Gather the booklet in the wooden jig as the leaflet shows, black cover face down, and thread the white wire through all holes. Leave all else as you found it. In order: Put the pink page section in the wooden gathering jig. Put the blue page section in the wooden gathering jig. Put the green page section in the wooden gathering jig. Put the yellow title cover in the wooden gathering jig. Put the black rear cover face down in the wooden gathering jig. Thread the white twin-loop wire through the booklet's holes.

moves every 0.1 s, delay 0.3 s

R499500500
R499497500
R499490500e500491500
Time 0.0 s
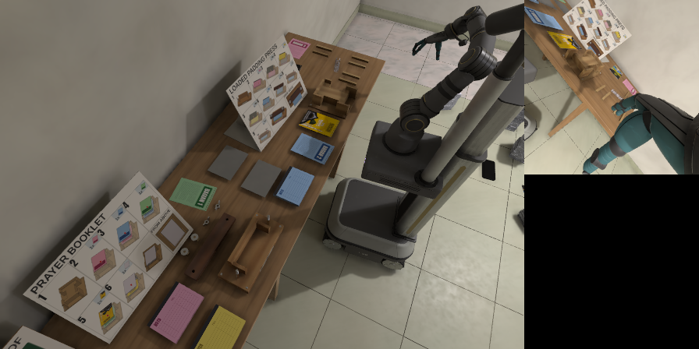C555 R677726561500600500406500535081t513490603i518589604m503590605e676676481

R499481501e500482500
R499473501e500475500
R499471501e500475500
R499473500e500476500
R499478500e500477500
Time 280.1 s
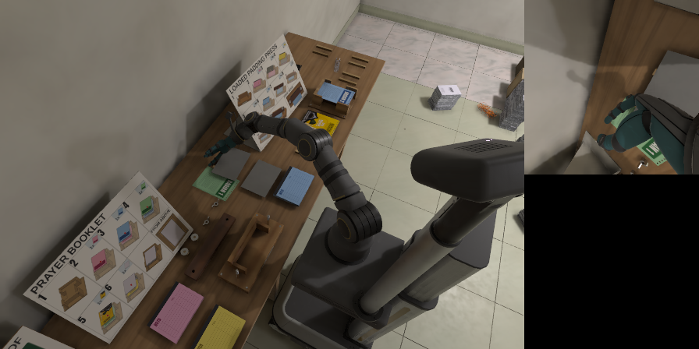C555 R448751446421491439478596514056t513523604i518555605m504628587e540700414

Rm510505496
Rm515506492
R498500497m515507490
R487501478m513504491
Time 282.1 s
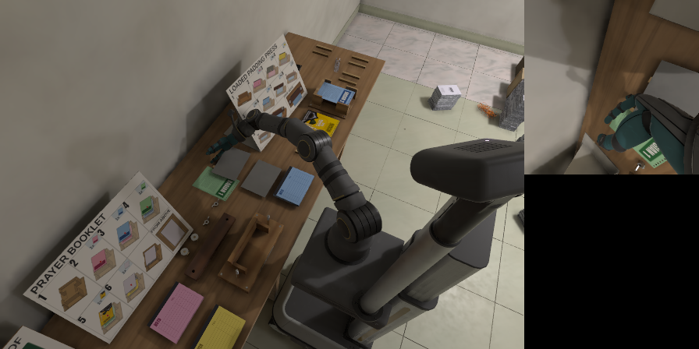C555 R449752448421491439478596514055t513524604i518555605m510628586e540701415

R487500475m491505495
R493499487
R513500524m496503496
R504502510m489505493
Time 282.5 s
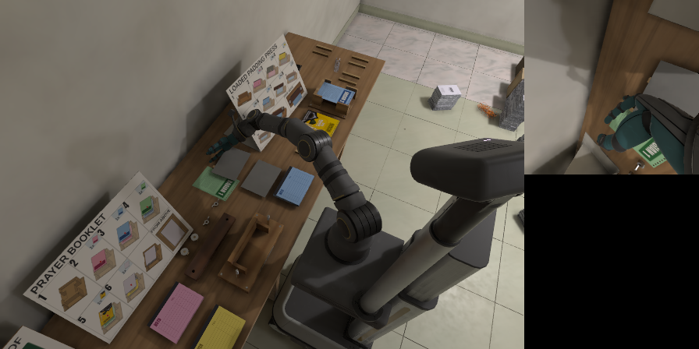C555 R450752448421490439478596514055t513524604i518555605m509626589e540701415

R487501475m493505492
R494501486m494505492
R513503522m495505492
R504504509m491500498
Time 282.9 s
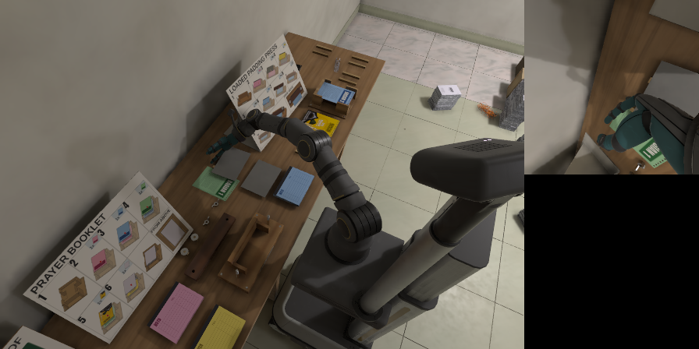C555 R449751449421490439477596514056t513523604i518555605m504628587e540701415

R488502476m496502497
R494501487m500504496
R513502522m503500502
R503505509m501495508
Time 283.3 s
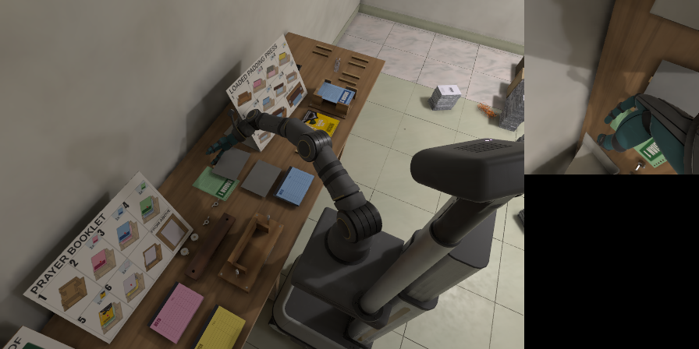C555 R449751448421490439477596514056t513524604i518555605m500628586e540701415

R487502476m504497504
R494500487m503500500
R514499524m501503496
R508500514m499504495
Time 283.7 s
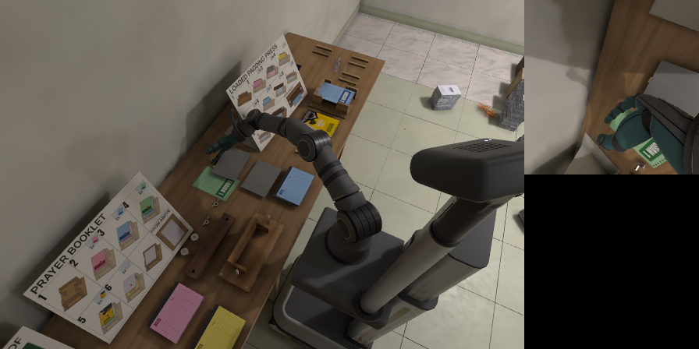C555 R449751448421491439478596514055t513524604i518555605m503627588e540701415

R487500475m498504495
R493499486m498504495
R513500523m497504494
R504502510m490505492
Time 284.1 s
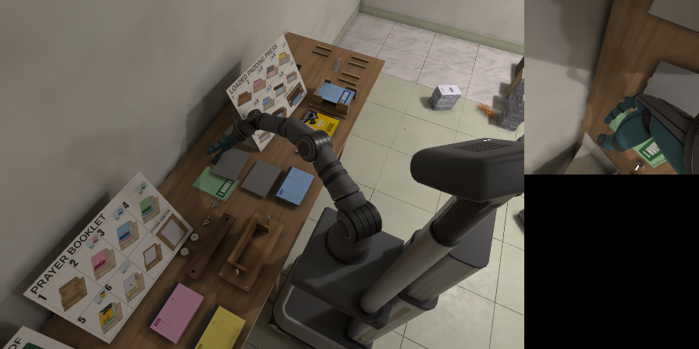C555 R450752449421490439477596514055t513524604i518555605m506626589e540701415

R487501475m491505492
R494501487
R513502523m493505492
R505504510m490505491
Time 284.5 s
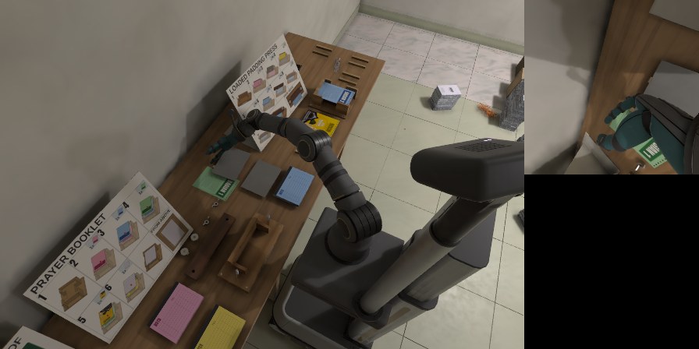C555 R449751448421491439478596514056t513523604i518555605m504628587e540701415

R488502476m497505492
R494502487m503506492
R512504522m506506492
R504505509m505505492
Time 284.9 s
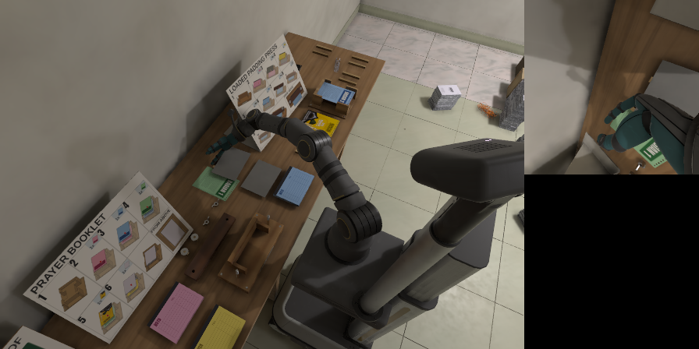C555 R449751448421490439477596514056t513524604i518555605m498628587e540701415

R487503475m507505492
R490502480m504505492
R508503514m495505492
R515503528m484505492
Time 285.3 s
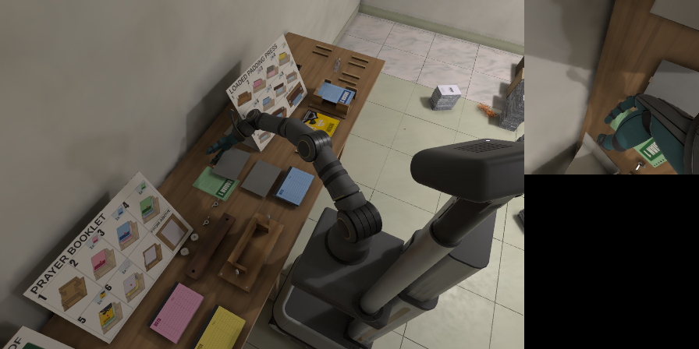C555 R449751448421490439477596514056t513524604i518555605m505629586e540701415

R511502519m484505492
Rm484504491
Rm486504491
Rm490504491
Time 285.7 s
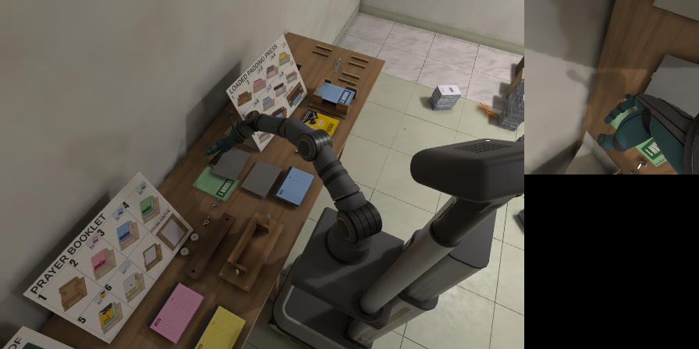C555 R449751448421490439477596514056t513524604i518555605m507630585e540701415

R499503496m496505492
R489503477m503506492
R482503464m509506492
R496503492m512505492
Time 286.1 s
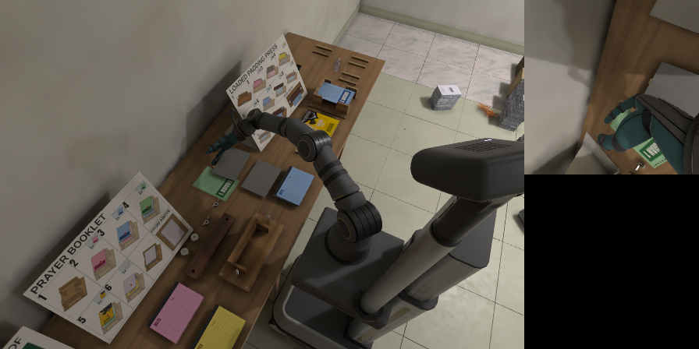C555 R450751449422490439476596514056t513524604i518555605m497628586e540702415

R514503527m509505492
R504504512m502505492
R488502476m495505492
R494502487m485505492
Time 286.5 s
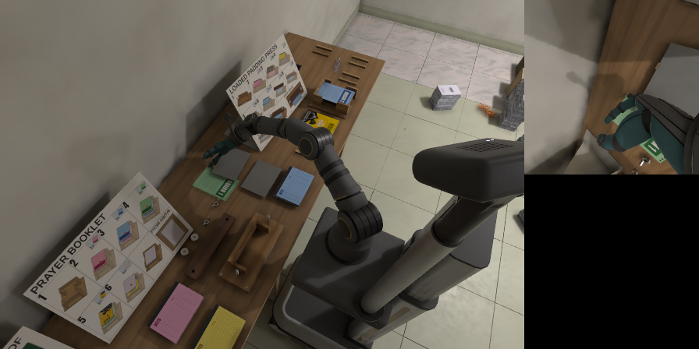C555 R447750442421492439478596515057t513524604i518555605m508632582e539697413

R512503523m484505492
R506503512m484505492
R489503476m485504491
R495503487m490504491
